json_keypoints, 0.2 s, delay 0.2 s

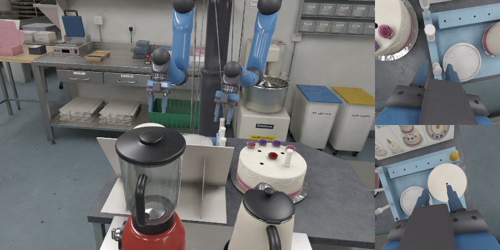R 475 -342 210, 35 -8 -93, -22 -98 0, 46. L 483 -58 164, 32 -19 -93, -49 -87 0, 46. Base. Camera 1598 -309 696, -89 8 -44, 7 100 3
{"right": {"points": [433.4, -332.7, 322.3, 482.7, -309.8, 210.3, 468.3, -374.2, 210.3]}, "left": {"points": [444.0, -36.0, 275.7, 466.6, -87.1, 164.5, 498.9, -29.7, 164.2]}, "base": [0.0, 0.0, 0.000]}

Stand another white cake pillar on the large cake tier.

{"right": {"points": [433.5, -332.9, 322.3, 482.8, -310.0, 210.3, 468.4, -374.4, 210.2]}, "left": {"points": [443.3, -36.4, 266.7, 474.8, -71.9, 155.5, 489.5, -45.9, 155.4]}, "base": [0.0, 0.1, 0.000]}
